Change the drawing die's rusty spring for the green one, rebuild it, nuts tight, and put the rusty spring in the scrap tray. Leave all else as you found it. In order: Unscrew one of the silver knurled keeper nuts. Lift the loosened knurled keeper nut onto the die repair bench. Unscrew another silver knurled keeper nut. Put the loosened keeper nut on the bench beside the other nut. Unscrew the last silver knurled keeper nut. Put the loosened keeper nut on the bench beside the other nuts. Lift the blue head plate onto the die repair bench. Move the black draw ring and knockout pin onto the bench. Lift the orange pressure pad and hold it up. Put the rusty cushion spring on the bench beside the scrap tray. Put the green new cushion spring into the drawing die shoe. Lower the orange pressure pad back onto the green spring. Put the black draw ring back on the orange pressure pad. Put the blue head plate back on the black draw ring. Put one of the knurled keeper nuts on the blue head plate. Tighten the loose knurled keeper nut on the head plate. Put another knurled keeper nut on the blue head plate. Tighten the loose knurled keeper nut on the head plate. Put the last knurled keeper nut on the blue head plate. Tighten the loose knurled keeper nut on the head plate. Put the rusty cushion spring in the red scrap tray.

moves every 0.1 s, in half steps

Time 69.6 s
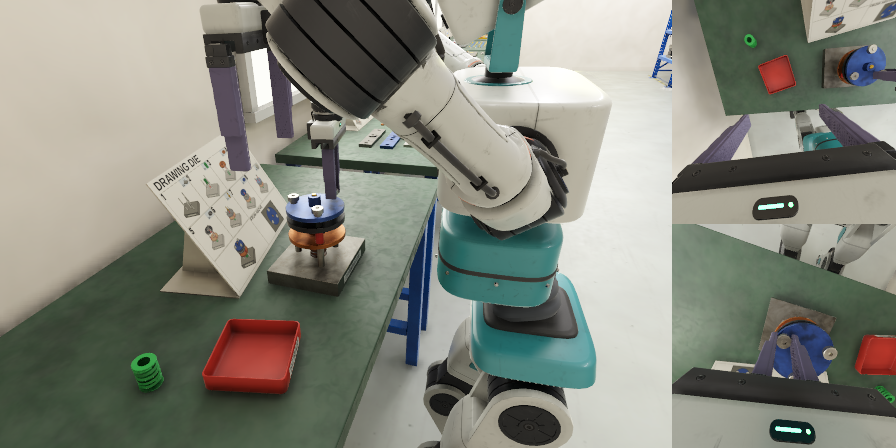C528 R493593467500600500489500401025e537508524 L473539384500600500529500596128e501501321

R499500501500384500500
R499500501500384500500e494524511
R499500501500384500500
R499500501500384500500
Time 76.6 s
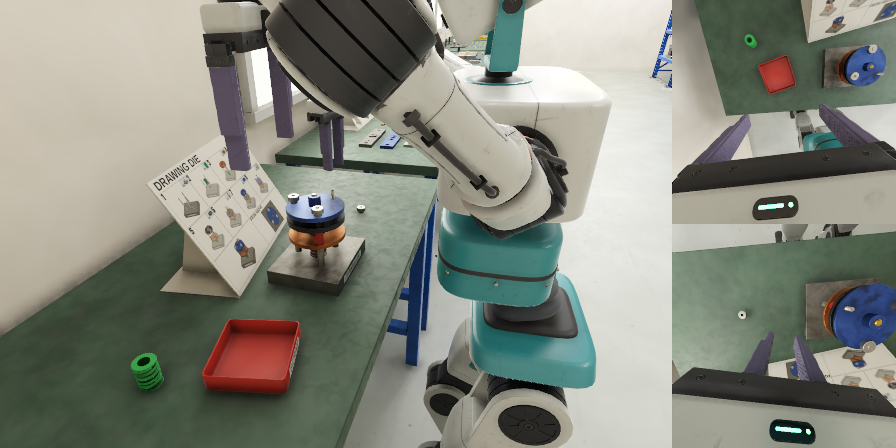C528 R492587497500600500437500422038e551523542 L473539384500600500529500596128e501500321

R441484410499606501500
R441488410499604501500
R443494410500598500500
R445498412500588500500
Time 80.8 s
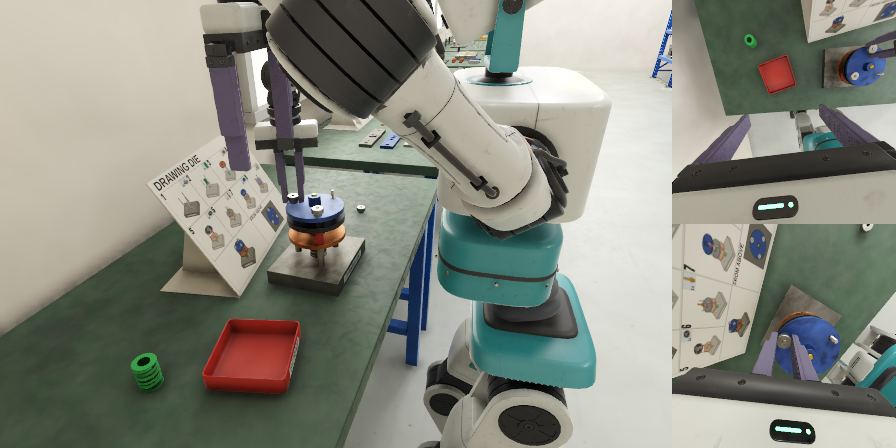C528 R471593463500600500599500511025e521532518 L473539384500600500529500596128e501500321

R499500501500384500500
R499500501500384500500
R499500501500384500500e500502500
R499500501500384500500
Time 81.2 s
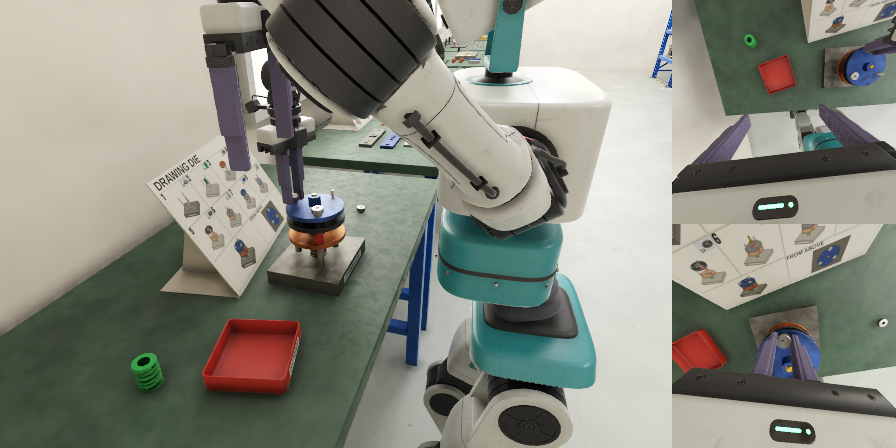C528 R471593463500600500564500577025e520534519 L473539384500600500529500596128e501501321

R499500501500384500500
R499500501500384500500
R499500501500392500510
R499500501500432500509
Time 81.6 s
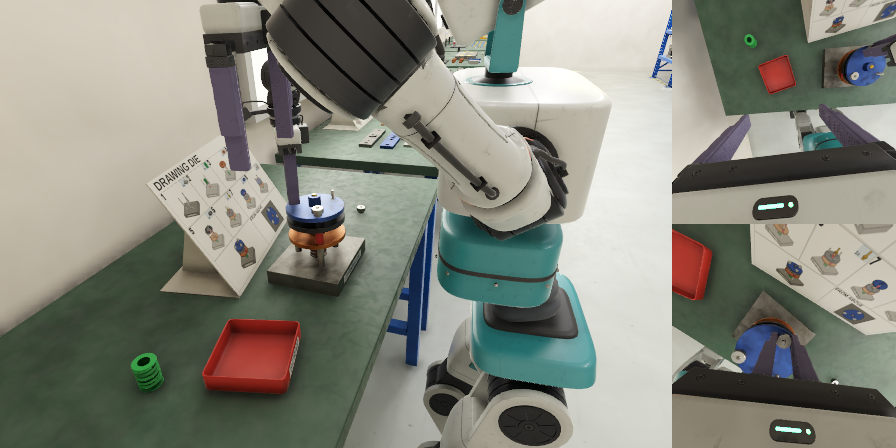C528 R471593463500600500473500596025e520536519 L473539384500600500529500596128e501501321

hold
hold
R501500499499508501500
R501500499500548500500
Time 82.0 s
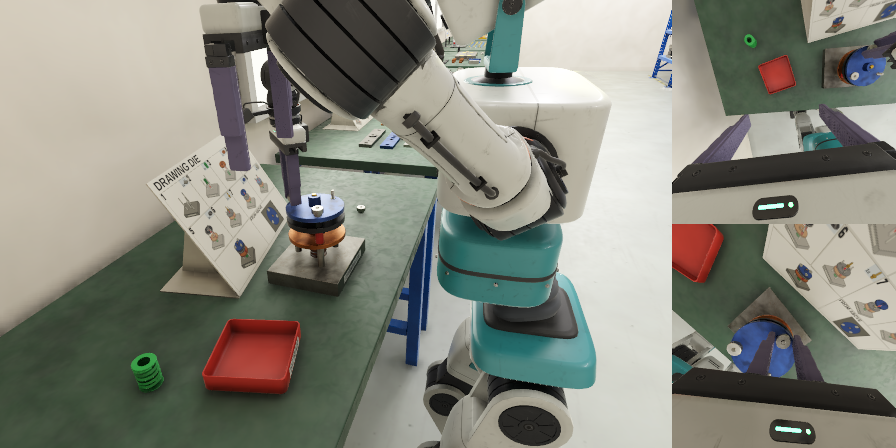C528 R471593463500600500465500594034e520536519 L473539384500600500529500596128e501501321

R500500500500592500500
R500500500500612500500
R500500500500616500500e503486500
R500500500500616500500
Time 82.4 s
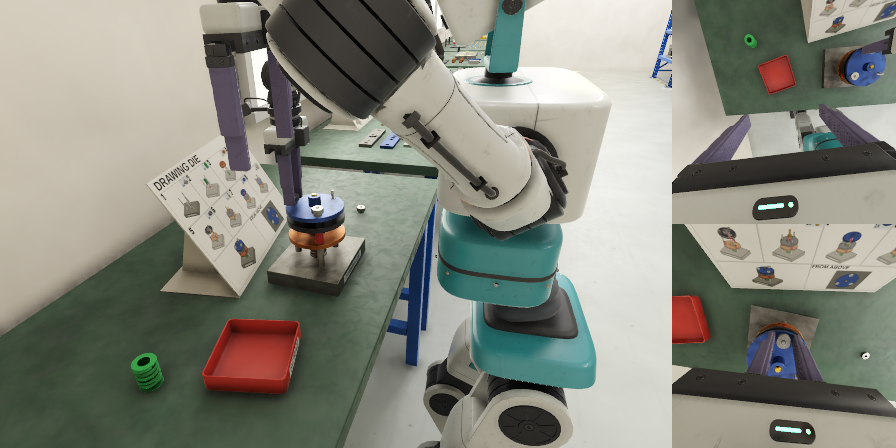C528 R471593463500600500540500592034e520534519 L473539384500600500529500596128e501501321

R500500497500616500500
R500500500499616499500
R500500500499616501500
R500500500500616500500e504486502
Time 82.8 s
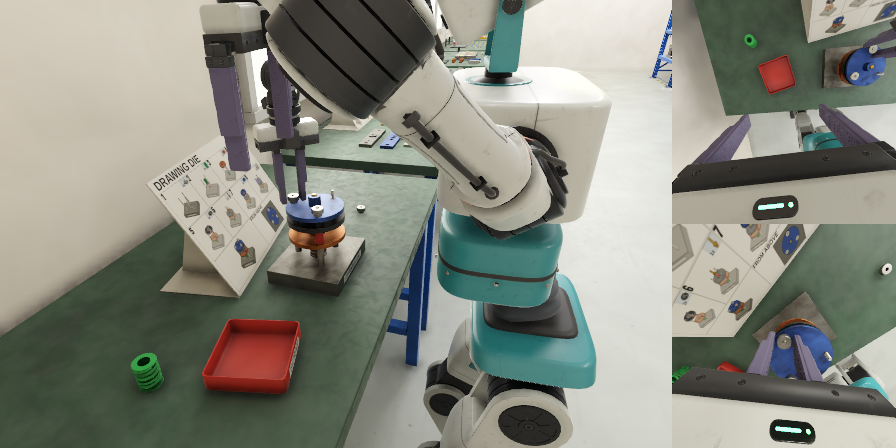C528 R470593463500600500593500537034e521532519 L473539384500600500529500596128e501501321

R500500500500616500500
R500500500500616500500
R500500500500616500500
R500500500500616500500
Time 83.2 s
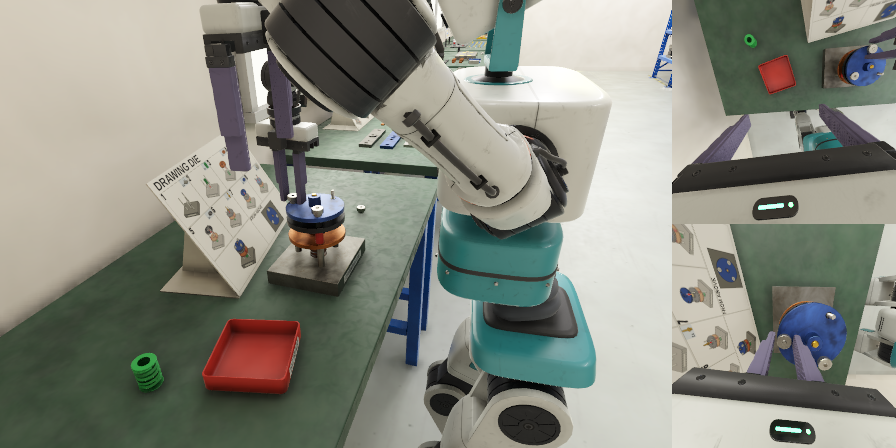C528 R471593463500600500582500443034e521530518 L473539384500600500529500596128e501500321

R500500500499616501500e504484499
R500500500500616500500
R500498500500616500500
R500500500500614500500
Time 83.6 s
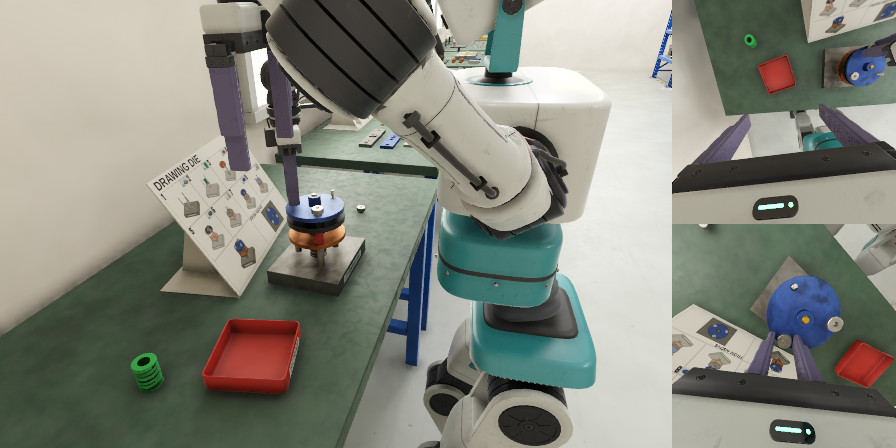C528 R471593463500600500519500402034e522526518 L473539384500600500529500596128e501501321

R501500499500614500500
R500500500500616500500e504480496
R500500500500616500500
R500500500500616500500
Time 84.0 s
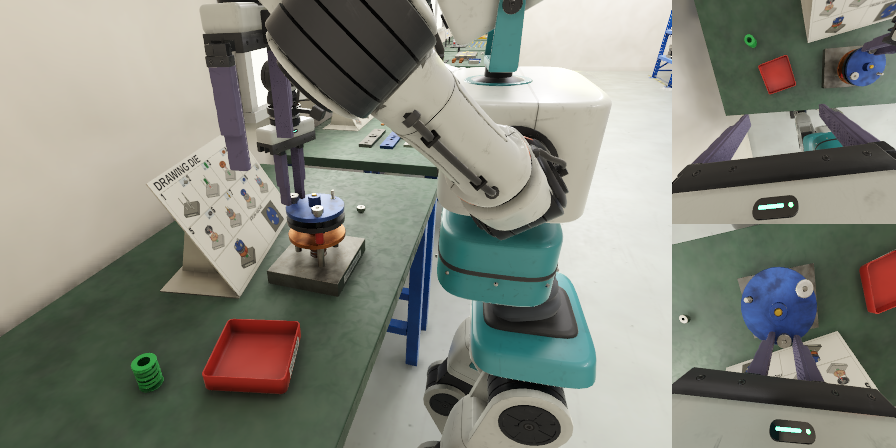C528 R471593463500600500429500430034e523523517 L473539384500600500529500596128e501500321

R500500500500616500500
R500500500500616500500
R500500500500608500467e506476492
R500500500500568500500
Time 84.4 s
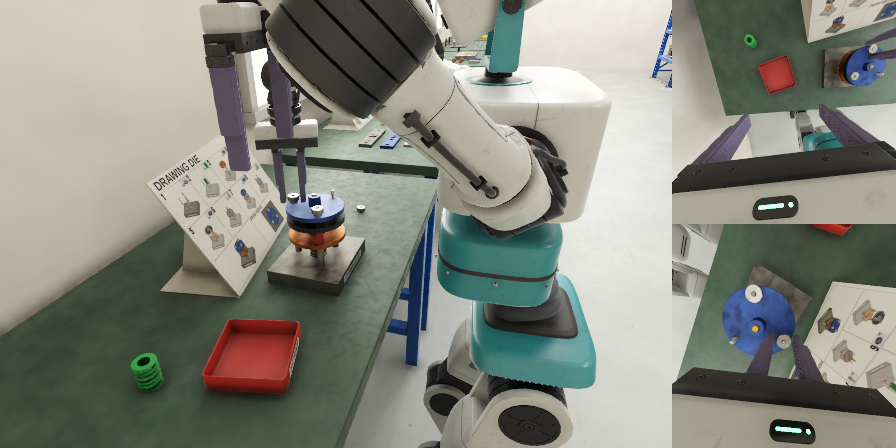C528 R471594463500600500400500508034e524519516 L473539384500600500529500596128e501501321

R500498500500526500500
hold
hold
hold
hold
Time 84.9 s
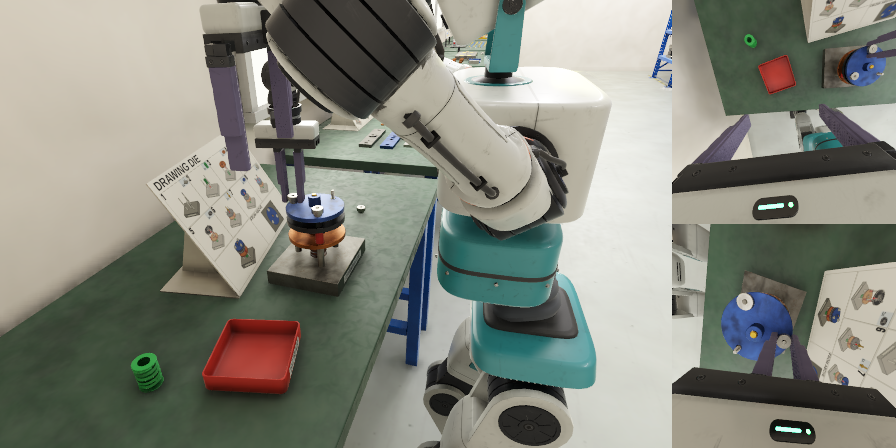C528 R471593463500600500402500519025e524518515 L473539384500600500529500596128e501501321

hold
R500500500500450500500
R500500500500402500500
R500500500500386500500
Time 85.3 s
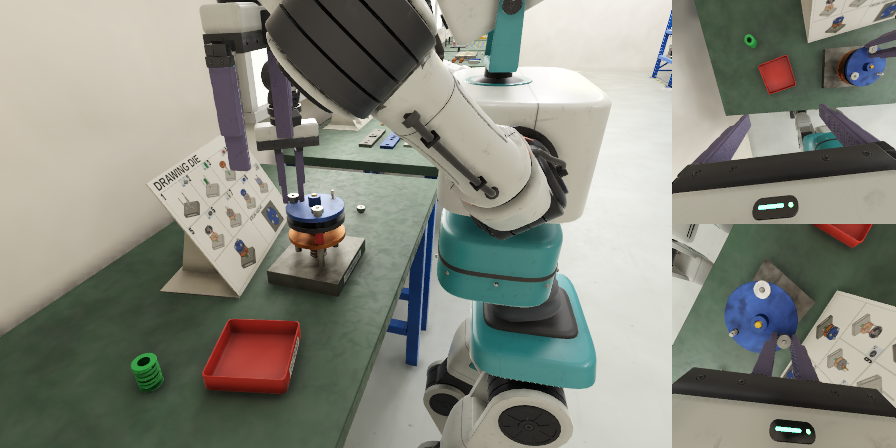C528 R471593463500600500404500473025e523520516 L473539384500600500529500596128e501501321

R500500500500384500500
R500500500500384500500
R500498500500384500500
R500498500500384500500
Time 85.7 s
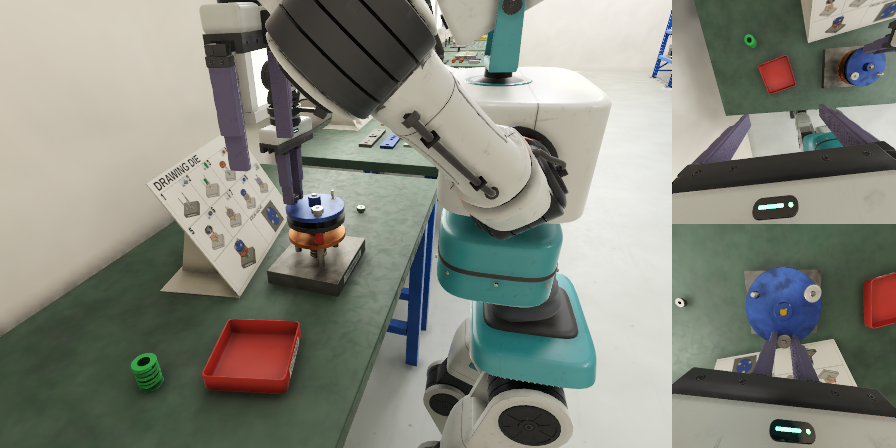C528 R471593463500600500450500413025e522524518 L473539384500600500529500596128e501501321

R500498500500384500500e497512503
R500500500500384500500
R500500500500384500500
R500500500500384500500
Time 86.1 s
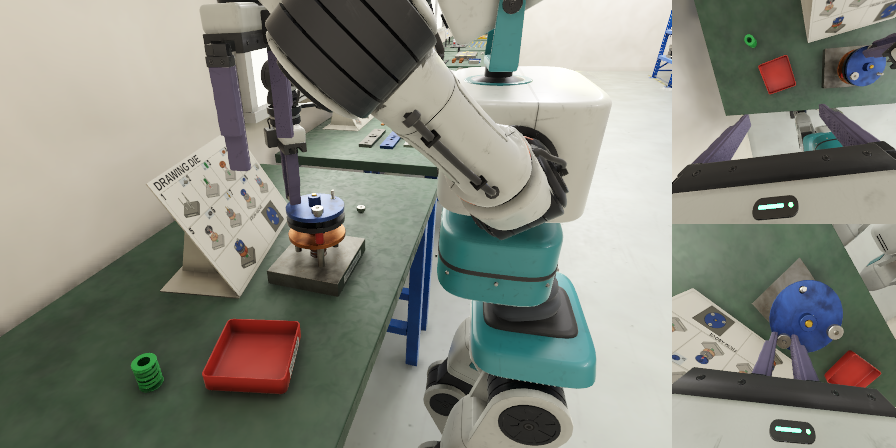C528 R471593463500600500535500406025e522528518 L473539384500600500529500596128e501500321

R500500500500384500500
R499500501500384500500e499510501
R499500501500384500500
R499500501500384500500
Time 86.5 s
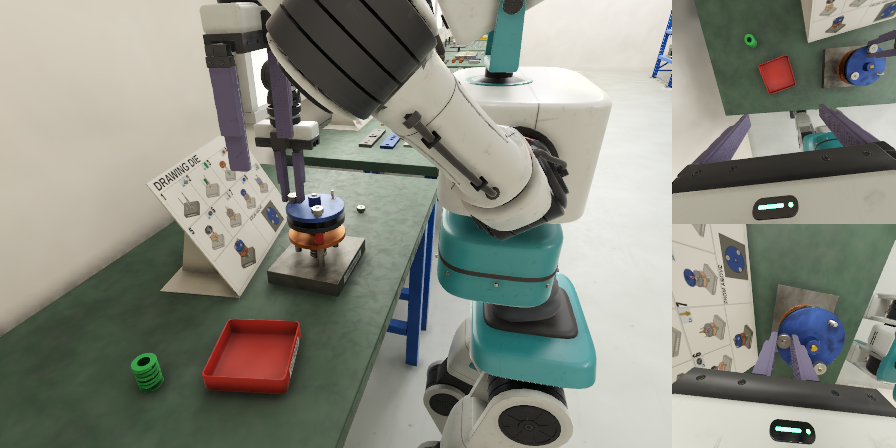C528 R471593463500600500598500478025e521530518 L473539384500600500529500596128e501501321

R499500501500384500500
R499498501500384500500
R499498501500384500500
R499498501500384500500e500502500
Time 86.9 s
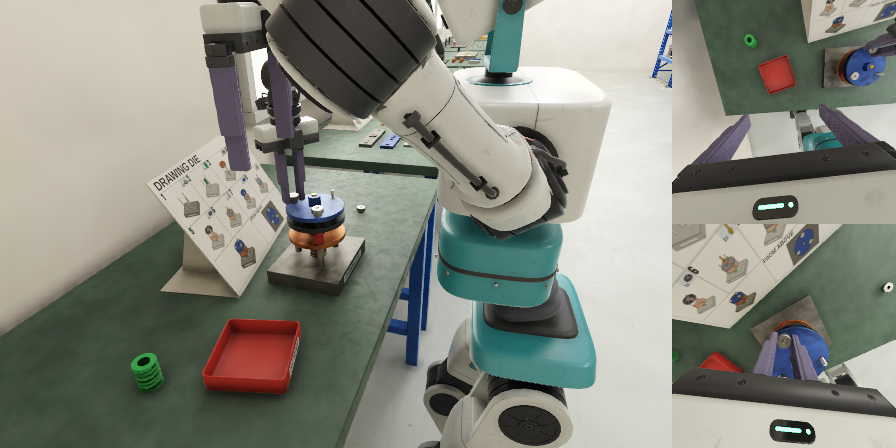C528 R471593463500600500585500552025e520533519 L473539384500600500529500596128e501501321

R499498501500384500500
R499498501500384500500
R499498501500384500500
R499498501500384500500
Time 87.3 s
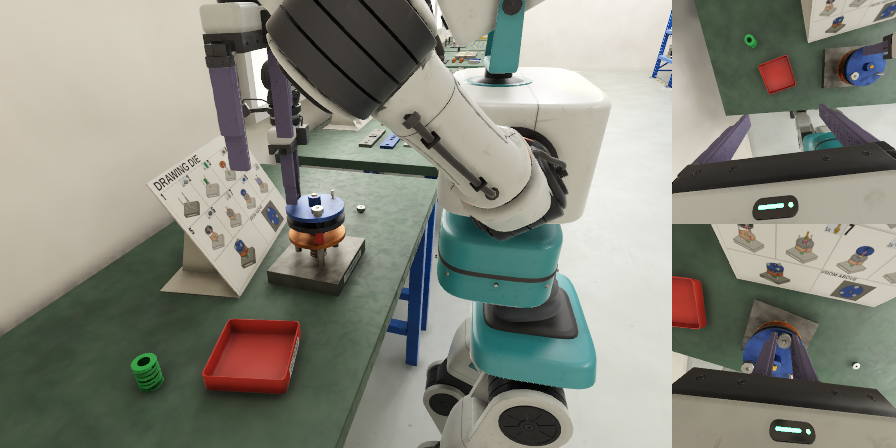C528 R471593463500600500503500600025e520535519 L473539384500600500529500596128e501501321

R499498501499392501510
R499498501499432501509
R499500501500476500500
hold
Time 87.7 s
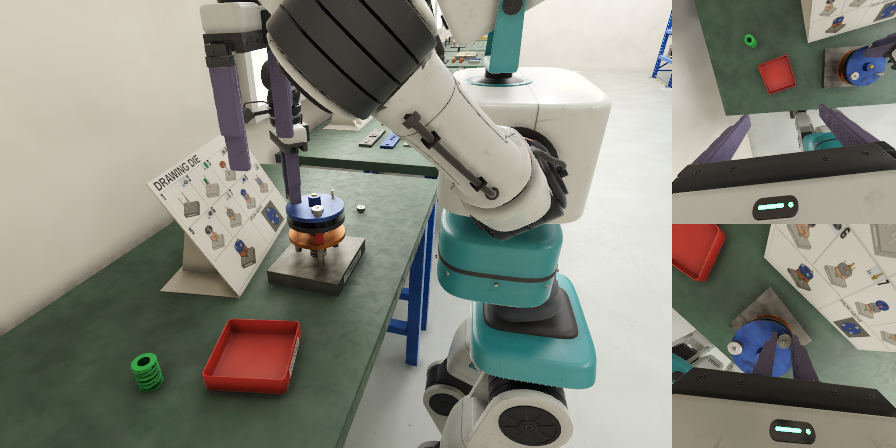C528 R471593463500600500462500593032e520536519 L473539384500600500529500596128e501501321

hold
hold
R501500499500508500500
R501500499500548500500
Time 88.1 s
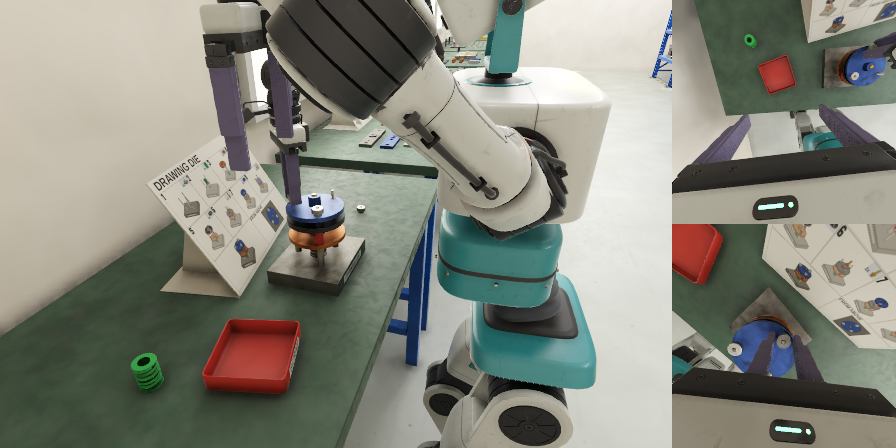C528 R471593463500600500469500595034e520536519 L473539384500600500529500596128e501501321

R500500500500592500500e501486499
R500500500500612500500
R500500500500616500500
R499500499500616500500
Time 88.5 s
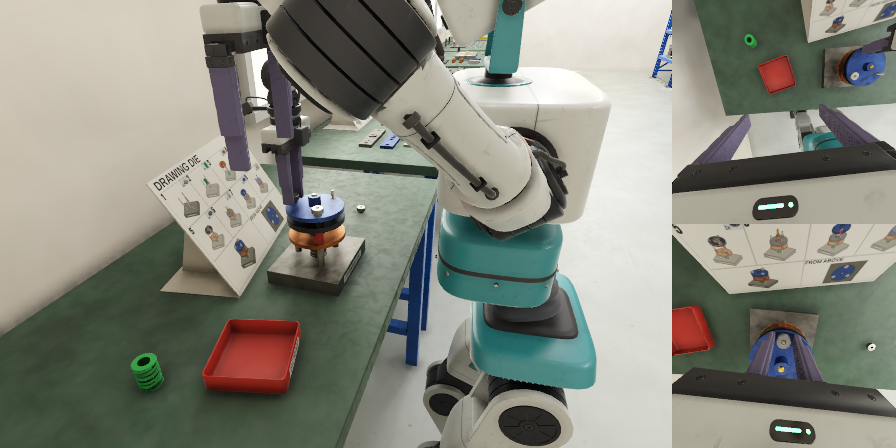C528 R471593463500600500550500586034e520534519 L473539384500600500529500596128e501501321

R500498500500616500500
R500500500500616500500
R500500500500616500500
R500500500500616500500
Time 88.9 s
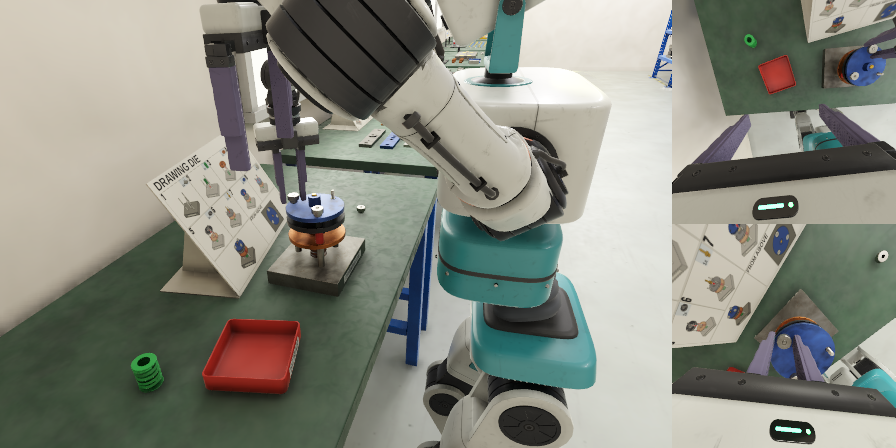C528 R471593463500600500599500516034e521532518 L473539384500600500529500596128e501501321

R500500500499616501500e504484502
R500500500499616501500
R500500500500616500500
R500500500500616500500
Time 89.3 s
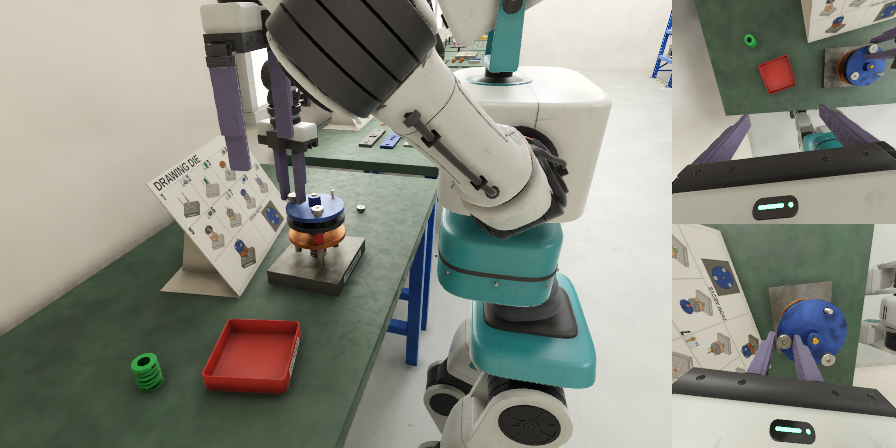C528 R471593463500600500575500434034e521529518 L473539384500600500529500596128e501500321

R500498500500616500500
R500500500500616500500e504484499
R500500500500616500500
R500500500500614500500
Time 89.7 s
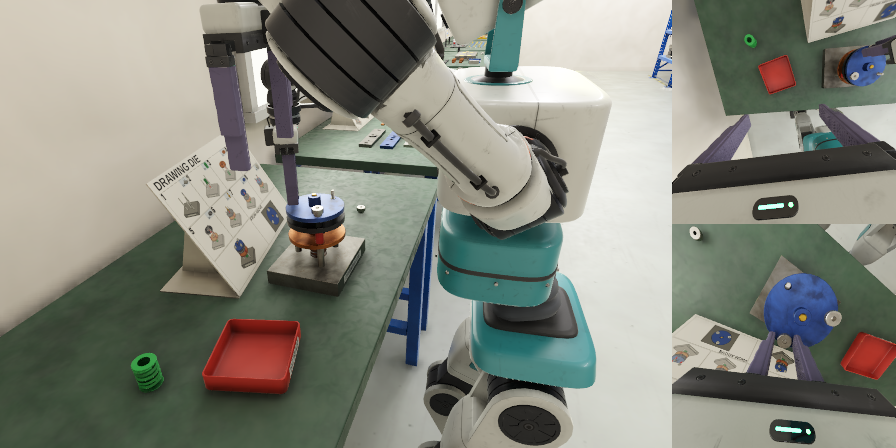C528 R471593463500600500497500400034e522526518 L473539384500600500529500596128e501500321

R500500500500614500500
R500500500500616500500e504482496
R500500500500616500500
R501500499500616500500
